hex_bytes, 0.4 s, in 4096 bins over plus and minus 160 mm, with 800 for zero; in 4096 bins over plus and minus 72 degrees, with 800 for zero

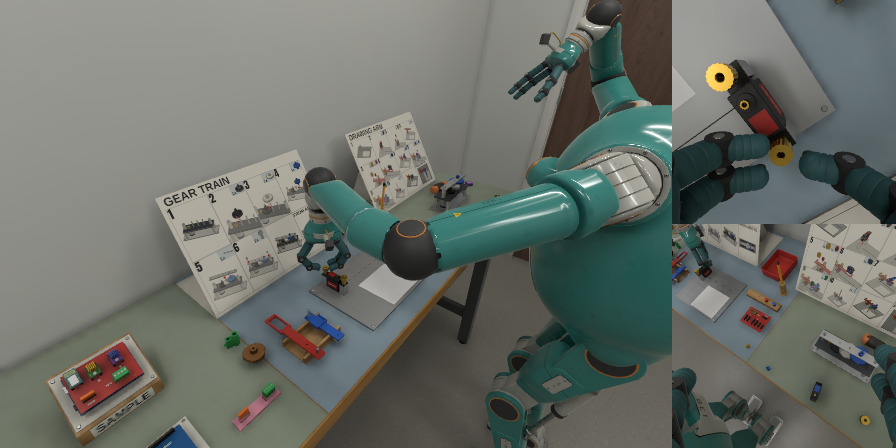R 524 183 996, -63 78 -4, 6 9 99, 126, tips 0 -75 146, 12 74 147, -12 74 147. L -38 540 690, 1 100 -1, -98 1 -20, 19, tips 0 18 130, 12 -17 130, -12 -17 130. Base. Camera 589, -1 51 86, 100 2 0

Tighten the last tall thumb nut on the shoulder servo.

80080080080080080000080080080080080080080080080082283A7FA807802272DB5800800800800800800800800800800800800
